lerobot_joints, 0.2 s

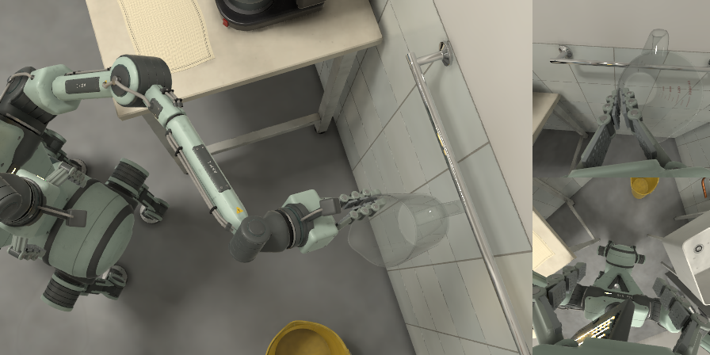R joints 152 11 -92 75 -31 112 -105, 331 34 343, 0 0 -100, 0 -100 0, 116. L joints 132 16 -121 53 71 -85 89, 779 298 324, 60 65 -47, 79 -57 22, 4. Torso joints 280. Camera 686 88 1286, -9 17 -98, 89 46 0
{"right_j1.pos": 152.1, "right_j2.pos": 11.0, "right_j3.pos": -92.3, "right_j4.pos": 74.7, "right_j5.pos": -30.7, "right_j6.pos": 111.9, "right_j7.pos": -105.1, "right_grip.pos": 100, "left_j1.pos": 131.8, "left_j2.pos": 15.8, "left_j3.pos": -121.4, "left_j4.pos": 53.4, "left_j5.pos": 71.5, "left_j6.pos": -84.7, "left_j7.pos": 88.7, "left_grip.pos": 4, "t1.pos": 280.2}

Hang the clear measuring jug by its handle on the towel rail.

{"right_j1.pos": 152.1, "right_j2.pos": 11.0, "right_j3.pos": -92.3, "right_j4.pos": 74.7, "right_j5.pos": -30.7, "right_j6.pos": 111.9, "right_j7.pos": -105.1, "right_grip.pos": 100, "left_j1.pos": 128.6, "left_j2.pos": 15.0, "left_j3.pos": -120.9, "left_j4.pos": 48.1, "left_j5.pos": 71.3, "left_j6.pos": -82.7, "left_j7.pos": 86.8, "left_grip.pos": 0, "t1.pos": 280.3}
